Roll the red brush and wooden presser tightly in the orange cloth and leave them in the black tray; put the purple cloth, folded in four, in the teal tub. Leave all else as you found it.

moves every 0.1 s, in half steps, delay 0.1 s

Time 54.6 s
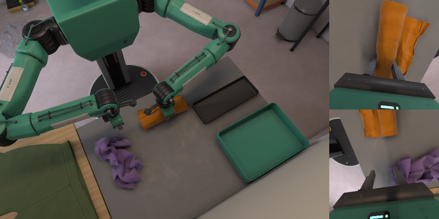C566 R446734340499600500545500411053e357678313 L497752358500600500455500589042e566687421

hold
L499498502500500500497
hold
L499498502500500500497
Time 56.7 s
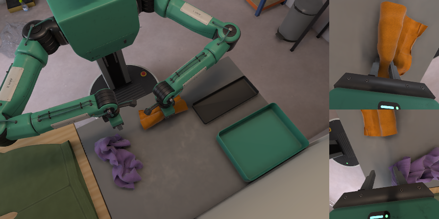C566 R446734340499600500541500409053e357678313 L498751358500600500455500589026e566687422

R497492493497560501500 L529434506500500500497
R495492492497566501500 L546426510500500500497
R495490492500568500500e494496501 L561428512500500500497
R495490492500570500500e493490500 L577436513498500499497
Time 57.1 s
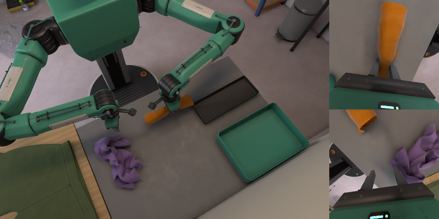C566 R446732338499600500493500400053e356677314 L507736359500600500455500589026e571678430

R498490492497570501500 L590450514495500497497e527474562
R498492492497570501500 L603468513492498495497e529478575
R496490491500568500500 L613484512486496492497
R495492492500568500500 L616496514483496489500
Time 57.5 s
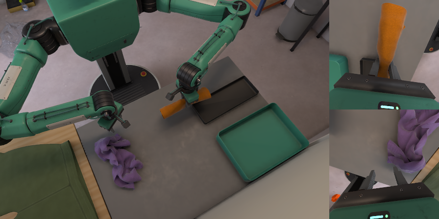C566 R445731336499600500448499415053e355676314 L525727361502600496454505589026e576674441

R495490492498570499495 L619498513480496487497
R495494492498570499500 L621502514480496487497
R494496491500568500495 L619502513480496490497e511504577
R494498491499568502500 L614506515482496491497e504500569
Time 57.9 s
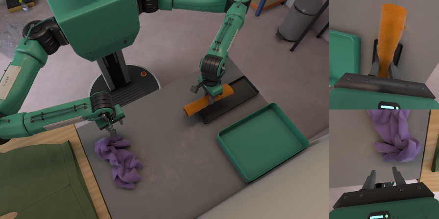C566 R445729334500600500412500453048e353676314 L551728364510598482453521586026e580675461

R495500492499568502500 L603512517485498490497
R495500492498568499500 L579528521490498494497
R496500491498570499500 L553544524495498497497
R495500492500568500500e497496501 L526552523498500496497
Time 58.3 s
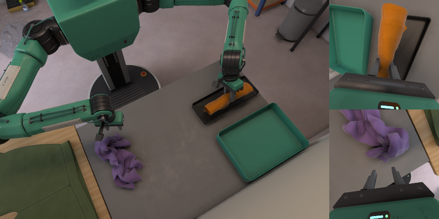C566 R444729332499600500400499504044e352676314 L574732367516594471452533582026e581677476

R495500492500568500497 L504552524499500497500
R494498491497568501500 L489546526503500502497
R494498491497568501500 L482540529508500505500
R494500491498568499500 L480532532519500512500
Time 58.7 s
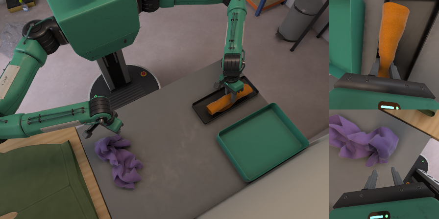C566 R443729329499600500416499554041e351676314 L577743373516594471452533582026e581680481

R495500492500564500500 L477524533528500515500
R497500493500550500500e498496499 L480516528532500517500
R498500496498534499500 L485510521532500517500e502500456
R497498498498518499500 L491506511520500513500
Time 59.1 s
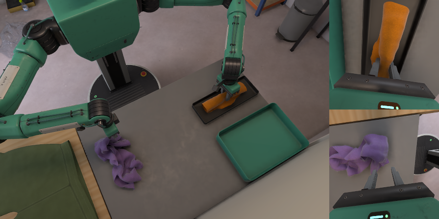C566 R443730328499600500449499586041e351676315 L573750379506599489450512586026e581681477

L494504506510500506497
hold
hold
R499498502
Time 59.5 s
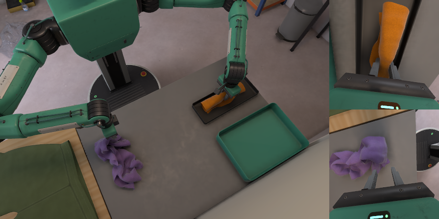C566 R442730327499600500457500590041e350675315 L572751381500600500450500586026e581681473

L499502502
hold
hold
L499498502
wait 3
L499498502
hold
hold
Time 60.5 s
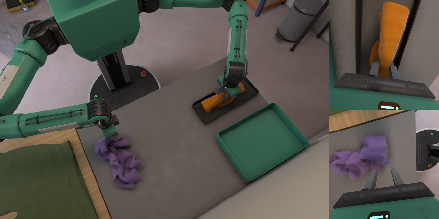C566 R442730327499600500456500590041e350675315 L572750381500600500450500586026e581681474

hold
L497498501500500500516
hold
hold
hold
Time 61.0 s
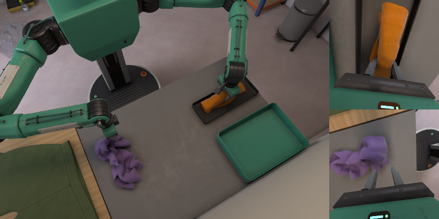C566 R442730327499600500456500590041e350675315 L572750381500600500450500586042e581681474

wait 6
R496512500500500500503 L497486501
R495528497 L497470501
R494548494500498500500 L496444500
R493562493500496500500 L488420500
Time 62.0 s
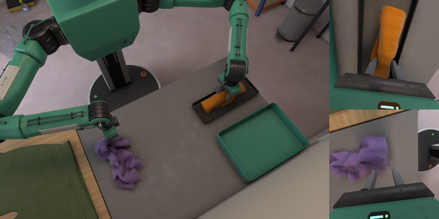C566 R442736326499600500456500590044e349679315 L572744381500600500450500586042e581679474

R494562494 L470410495
R497550498 L449406487
R497534501 L430404480e498464461
R497520501 L419406478499500502540
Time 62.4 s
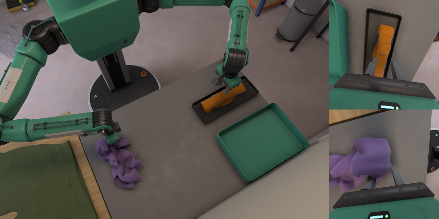C566 R441747325499600500455500589044e349684315 L561723378500600499450500586042e581673470

R497510501500500500497 L414416479492496509540
R499502502 L411430480484492518540
L411446484474488531534
R499498502500500500496 L408460485465482542500
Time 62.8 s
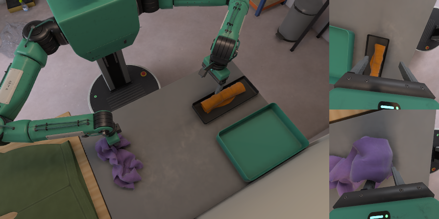C566 R441749325499600500455499589044e349685315 L542708373487598487444504583106e581670467

R499498502500500500509e501494498 L410468486460478546500e505520553
L408470485456478548500e501520562
L408470485453480548500
L408472485456480548500
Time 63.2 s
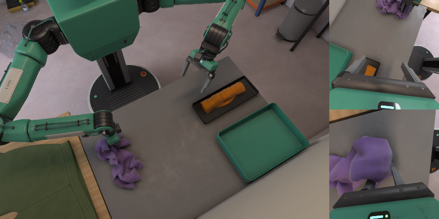C566 R441749325499600500455499589043e349684315 L522701370460579454430506571106e581674480

L411472484457480546500
L419472487459480543500
L439478492469484535500
L458486495479492522500
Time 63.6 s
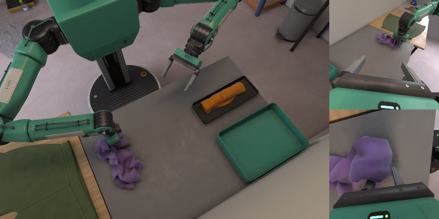C566 R441749325499600500455499589043e349684315 L506696368449551431420502560106e580678486

L478494498488496511500
hold
hold
L499498502
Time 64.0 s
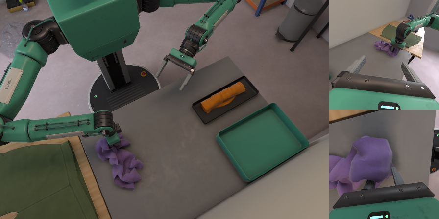C566 R441749325499600500455499589043e349684315 L502695367448542426418500558106e580680487

hold
hold
R497498501
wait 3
R497498501500500500490
R497498501500500500490
R499498502500500500490
hold
hold
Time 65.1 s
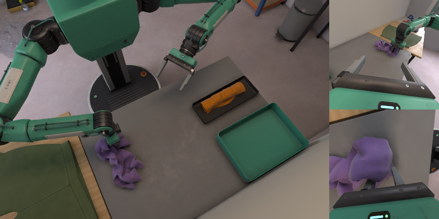C566 R441749325499600500455499589043e349684315 L502695367448542426418500558106e580680487

R499498502498500499490
R499498502498500499490
R497500501500500500490
R498500499500500500490
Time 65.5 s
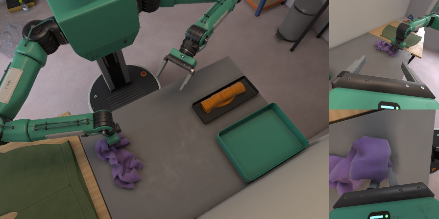C566 R441749325499600500455500589019e349684315 L502695367448542426418500558106e580680487

R500498500500500500490
R499498502500500500493
hold
R497498501500500500495
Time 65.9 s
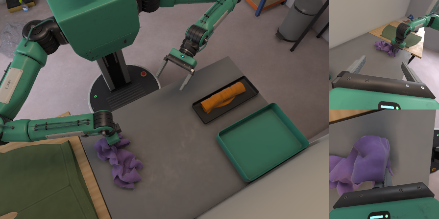C566 R441749325499600500455500589003e349684315 L502695367448542426418500558106e580680487

hold
hold
R499500502
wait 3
R499484502
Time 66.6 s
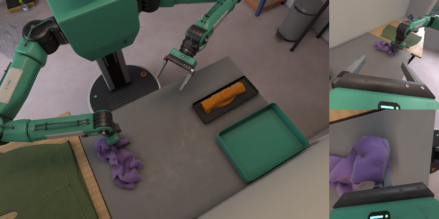C566 R441749325499600500455500589002e349684315 L502695367448542426418500558106e580680487

R502464501
R503438499
R504418500501498498500
R506406501499486494500e497456498
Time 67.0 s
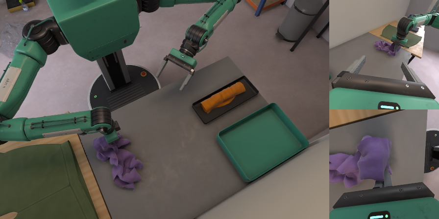C566 R442739325499600500455500589002e349681315 L502695367448542426418500558106e580680487

R509400501496474491500 Le501496498
R512398500497458486500
R513398501496446481500
R515400502495440478500
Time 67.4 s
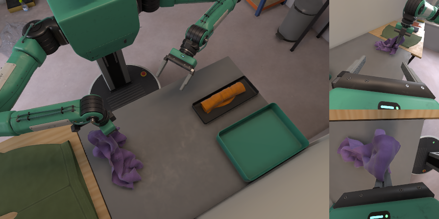C566 R445714325510599498430509571002e346670316 L502695367448542426418500558106e580679487

R518398502493438477500
R518398502493436477500
R516398501495436478500
R516398501495438478500e499480502
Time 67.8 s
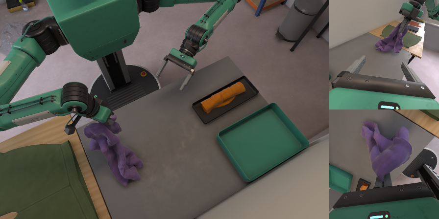C566 R448694325526597502409523535002e344666317 L502695367448542426418500558106e580679487

R516398501494438475500e509480501
R518398502494436475500e518486497
R518398502493436477500e529484495
R518398502490438478500
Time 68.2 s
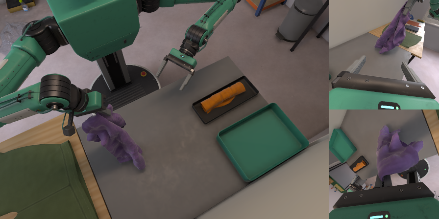C566 R452671325539591514409541489002e346662317 L502695367448542426418500558106e580680487

R518400502487442475500
R522398502480446471500
R525398502474450467500
R525398502470452465500
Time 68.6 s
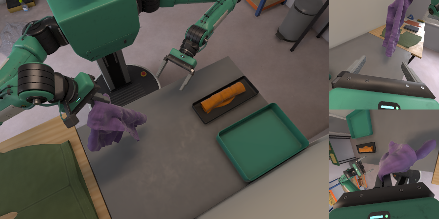C566 R457649325549585522433552447002e354658315 L502695367448542426418500558106e580679487

R527398503468452464500e533478500
R527398503467454463500e537472502
R527398503467454463500e541476502
R527398503468454461500e548478502
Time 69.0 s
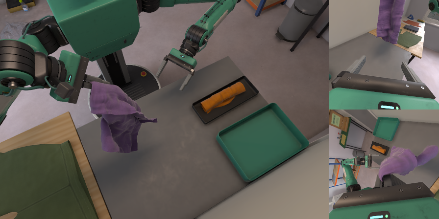C566 R464623326564573523478547414002e364651316 L502695367448542426418500558106e580680487

R528398501470454462500e552476504
R528398501468454464500
R527398503467454463500
R524402503468456464500
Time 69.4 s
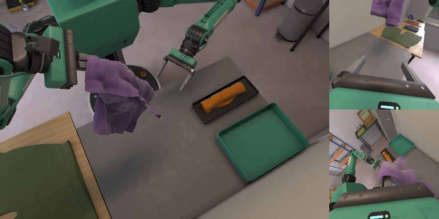C566 R470601326573560532522525406002e377644317 L502695367448542426418500558106e580679487

R521408504470460465500
R517430503478470472500
R511454502487480483500
R502478501494490491500
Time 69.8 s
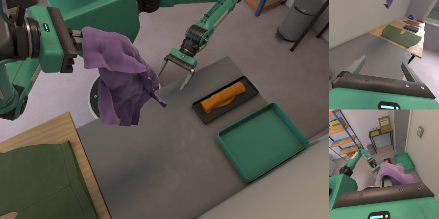C566 R475585326576551541547502412002e388637321 L502695367448542426418500558106e580679487

hold
hold
hold
hold
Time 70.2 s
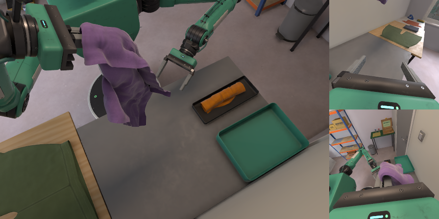C566 R475584326576550542548501412002e388636322 L502695367448542426418500558106e580679487

hold
hold
hold
hold
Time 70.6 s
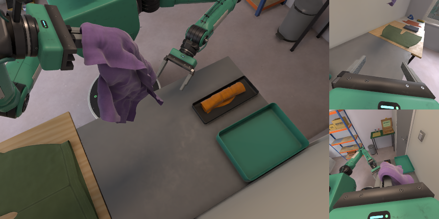C566 R475584326576550542548501412002e388636322 L502695367448542426418500558106e580679487

hold
hold
hold
hold
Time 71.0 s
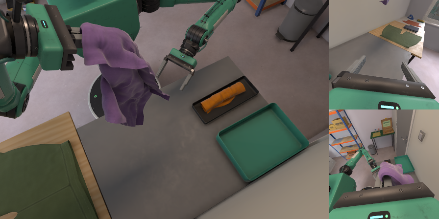C566 R475584326576550542548501412002e388636322 L502695367448542426418500558106e580679487

hold
hold
hold
hold
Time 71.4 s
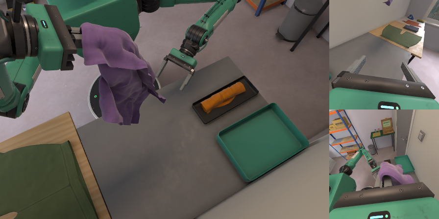C566 R475584326576550542548501412002e388636322 L502695367448542426418500558106e580679487

hold
hold
hold
hold
